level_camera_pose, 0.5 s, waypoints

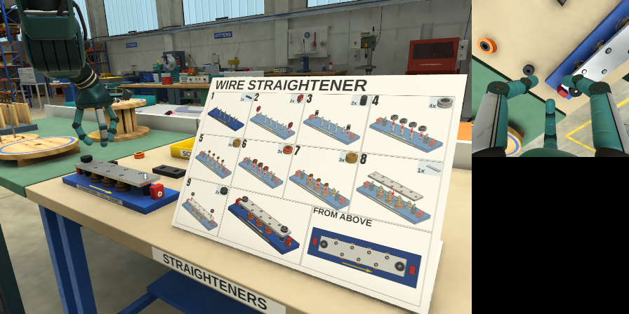R -388 194 890, 0 100 0, -44 0 -90, 47, tips 0 -32 152, 27 16 152, -27 16 152. Base. Camera 295, -1 28 96, 100 5 0
R403548472500600500456500410047t500500500i500500500m500500500 B500500500

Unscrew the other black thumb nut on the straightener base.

B522502593
